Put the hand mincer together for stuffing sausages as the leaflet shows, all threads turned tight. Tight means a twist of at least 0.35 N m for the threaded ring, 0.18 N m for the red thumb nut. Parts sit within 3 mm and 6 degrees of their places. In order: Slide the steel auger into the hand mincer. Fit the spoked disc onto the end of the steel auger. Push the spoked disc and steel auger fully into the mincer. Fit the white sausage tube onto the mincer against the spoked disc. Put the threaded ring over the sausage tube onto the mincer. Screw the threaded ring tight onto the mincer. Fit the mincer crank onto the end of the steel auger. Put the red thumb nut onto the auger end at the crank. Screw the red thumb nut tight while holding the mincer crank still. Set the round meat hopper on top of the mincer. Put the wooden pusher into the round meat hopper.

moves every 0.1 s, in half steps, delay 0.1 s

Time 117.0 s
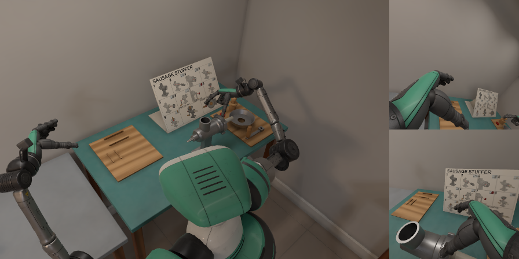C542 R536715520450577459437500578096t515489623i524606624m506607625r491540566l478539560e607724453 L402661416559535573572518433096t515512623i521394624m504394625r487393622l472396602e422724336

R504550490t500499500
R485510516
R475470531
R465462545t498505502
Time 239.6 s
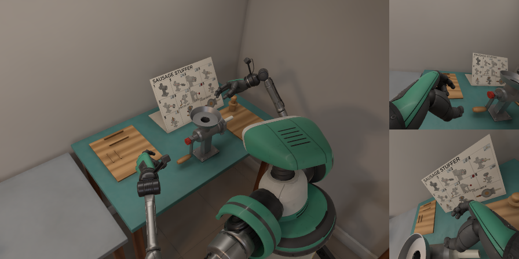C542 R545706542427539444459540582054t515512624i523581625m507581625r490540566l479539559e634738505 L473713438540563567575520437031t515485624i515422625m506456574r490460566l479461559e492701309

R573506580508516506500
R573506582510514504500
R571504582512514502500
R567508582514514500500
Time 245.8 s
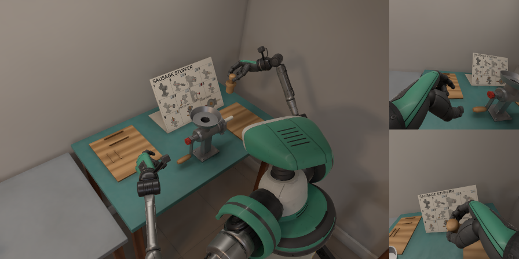C542 R552686552431564466456501590025t515526624i523565625m506566624r490543556l478542551e634723511 L473713438540563567575520437031t515485624i515422625m506456574r490460566l479461559e492701309

R452446421498486502500
R450448422498486502500
R449452420500486500500
R449456416500486500500
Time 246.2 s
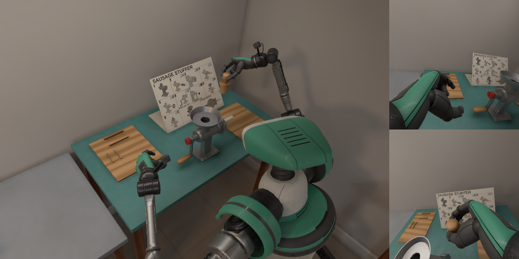C542 R541675534435564458447501585025t515526624i523565625m506566624r490543556l478542551e624718513 L473713438540563567575520437031t515485624i515422625m506456574r490460566l479461559e492701309

R447464414500484502500
R445472412500484502500
R445490412498484500500
R447512414498484500500
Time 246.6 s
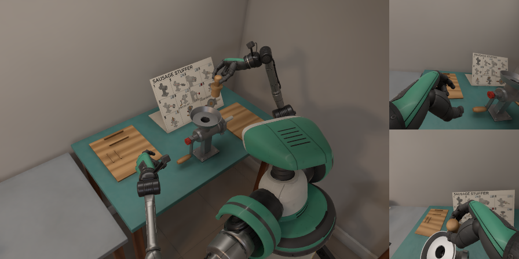C542 R530669514441564451437501578025t515526624i523565625m506566624r490543556l478542551e613715514 L472713438540563567575520437031t515485624i515422625m506456574r490460566l479461559e492701309

R454536423500486500500
R460554433500488500500
R473554453500492502500
R489544478
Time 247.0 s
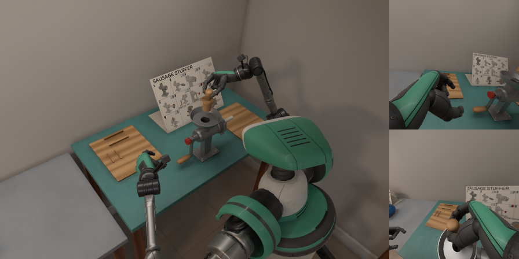C542 R521679499445564446431501572025t515526624i523565625m506566624r490543556l478542551e610722512 L472713438540563567575520437031t515485624i515422625m506456574r490460566l479461559e492702309

R500528496
hold
hold
R500498500
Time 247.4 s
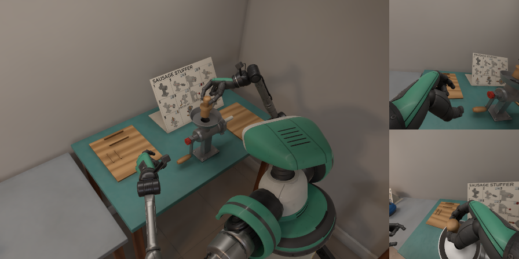C542 R521683499445564446431501572025t515526624i523565625m506566624r490543556l478542551e612725511 L472713438540563567575520437031t515485624i515422625m506456574r490460566l479461559e492701309

hold
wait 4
R502516496498502494500
R502532494496504490500
R502536496498504492500
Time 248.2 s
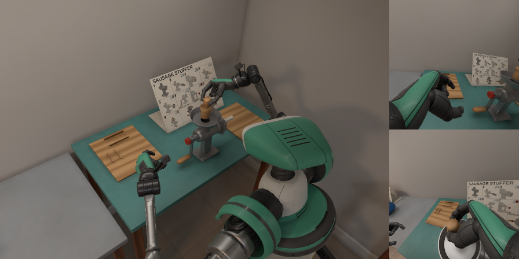C542 R521686498446565446432504573025t515526624i523565625m506566624r490543556l478542551e612726511 L472713438540563567575520437031t515485624i515422625m506456574r490460566l479461559e492701309

R500530498
R500516500
hold
Rt501520494i499489497
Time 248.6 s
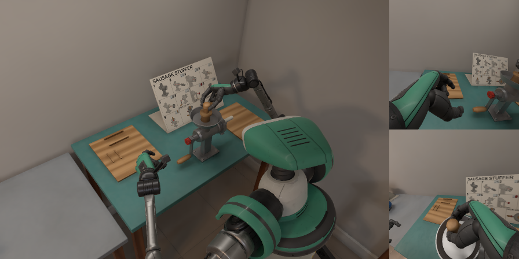C542 R521691498447565446433505574025t515526624i523565625m506566624r490543556l478542551e614728510 L472713438540563567575520437031t515485624i515422625m506456574r490460566l479461559e492701309

hold
hold
hold
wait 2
R500516498
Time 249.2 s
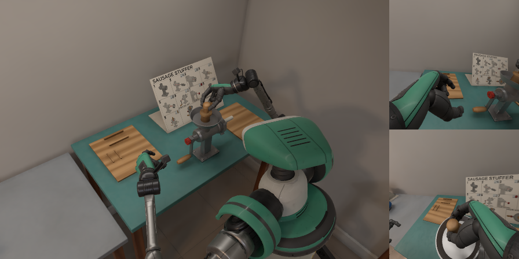C542 R521691498447566446432505574025t514526624i524565625m506567624r490543556l478542551e614728510 L473713438540563567575520437031t515485624i515422625m506456574r490460566l479461559e492701309

R500534498
R500540500
R500536500
R500522500
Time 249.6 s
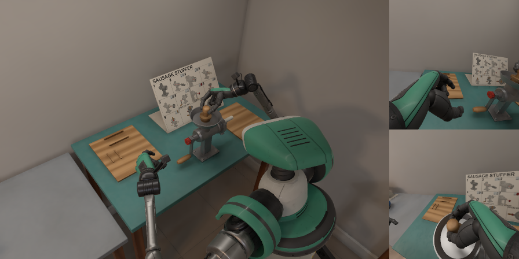C542 R521697498447565446432505574025t514526624i524565625m506567624r490543556l478542551e618733509 L473713438540563567575520437031t515485624i515422625m506456574r490460566l479461559e492701309

hold
hold
Rt503519494
hold
hold
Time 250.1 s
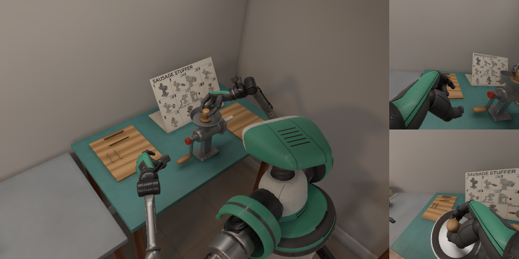C542 R521699498447565446433505574025t514526624i524565625m506567624r490543556l478542551e618733509 L472713438540563567575520437031t515485624i515422625m506456574r490460566l479461559e492701309

Rt501510498i499494499m500496499
R502498500t499500500i500499500m500499500
Rt500499500i500501500m500501500
Rt500499500i500502500m500502500
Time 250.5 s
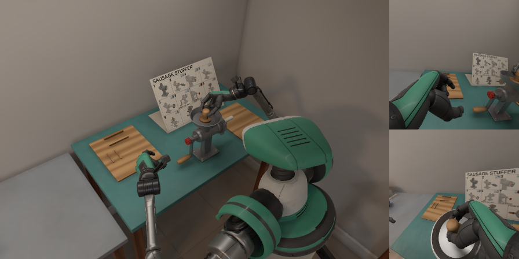C542 R521699498447565446433505574027t514524624i524565626m506567625r490543556l478542551e618733509 L472713438540563567575520437031t515485624i515422625m506456574r490460566l479461559e492701309

Rt500499500i500503500m500502500
Rt500498500i500503500m500503500
Rt501492500i500510500m500509500r500499504l500499503
Rt501489500i500513500m500511500
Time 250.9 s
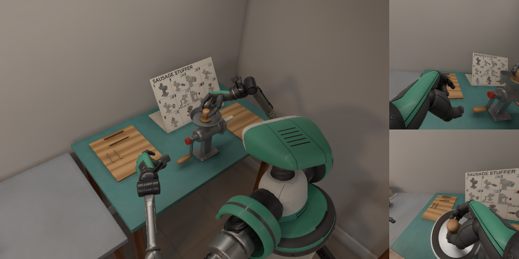C542 R521699498447565446433505574033t514522624i524569626m506571625r490543556l478542551e618733509 L472713438540563567575520437031t515485624i515422625m506456574r490460566l479461559e492701309

Rt501492500r500498507l500498506
hold
Rr500501503l500500503
Rt500499500r500500502l501500502
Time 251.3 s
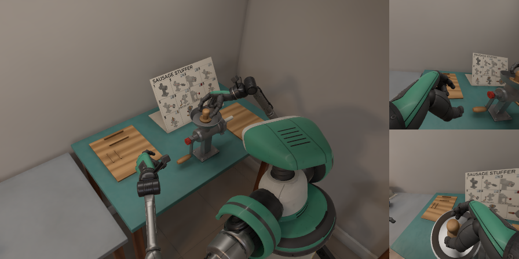C542 R521699498447565446433505574053t515513624i524580626m506581625r490541563l478539556e618733509 L472713438540563567575520437031t515485624i515422625m506456574r490460566l479461559e492701309

Rr500500502
hold
Rr500499501l500500501
R502498500r500499501
R504490504
R510476510
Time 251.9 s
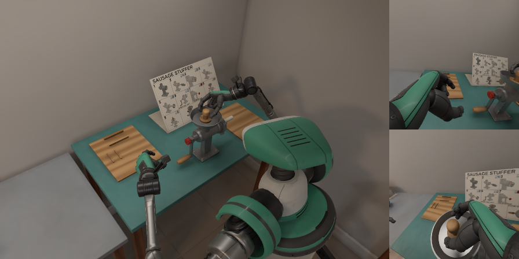C542 R522698499447565446433505574054t515512624i524581626m506581625r490540566l479539559e618733509 L473713438540563567575520437031t515485624i515422625m506456574r490460566l479461559e492701309

R519462517
R529454523502502502500
R541452527508504504500
R557462526516506508500
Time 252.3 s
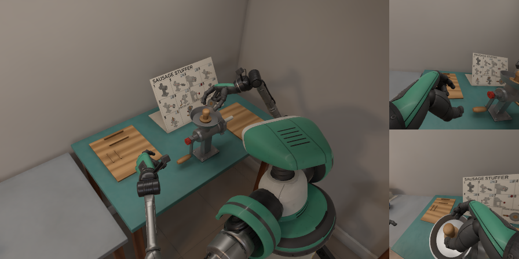C542 R528690503445566449434502575054t515512624i524581626m506581625r490540566l479539559e620728511 L472713438540563567575520437031t515485624i515422625m506456574r490460566l479461559e492701309

R567476524524510511500
R569488520528512513500
R569494518528512513500
R567498516528512513500
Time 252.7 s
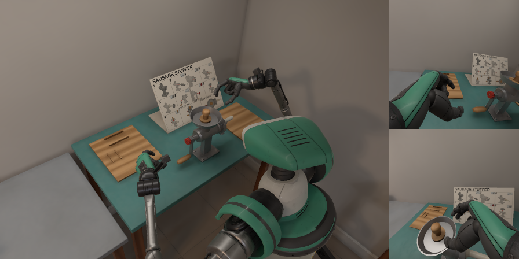C542 R542686509435568468441481579054t515512624i524581626m506581625r490540566l479539559e634731508 L473713438540563567575520437031t515485624i515422625m506456574r490460566l479461559e492701309

R567498516530512513500
R567498518530512515500
R561500516526510513500
R548502513520508509500
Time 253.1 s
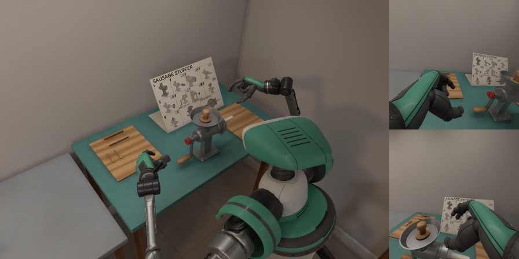C542 R556686514425566489452458577054t515512624i524581626m506581625r490540566l479539559e641742500 L473713438540563567575520437031t515485624i515422625m506456574r490460566l479461559e492701309

R532502509512506506500
hold
R502500502
hold
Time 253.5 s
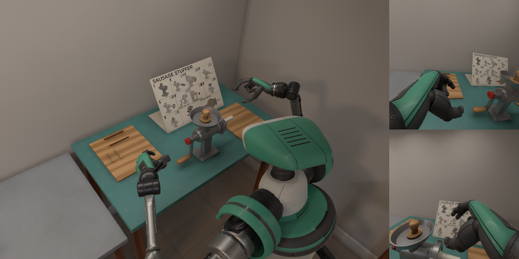C542 R560686515423564495455453576054t515512624i524581626m506581625r490540566l479539559e641746497 L473713438540563567575520437031t515485624i515422625m506456574r490460566l479461559e492701309

hold
R500500500502500500500
hold
hold
hold
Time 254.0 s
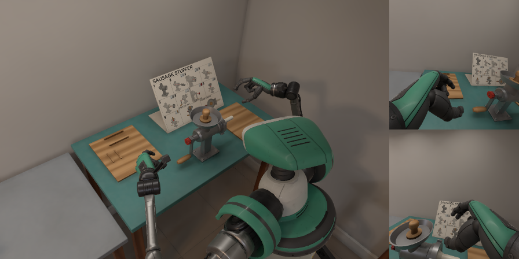C542 R560686515423564495455452575054t515512624i524581626m506581625r490540566l479539559e641746497 L473713438540563567575520437031t515485624i515422625m506456574r490460566l479461559e492701309

hold
hold
hold
hold
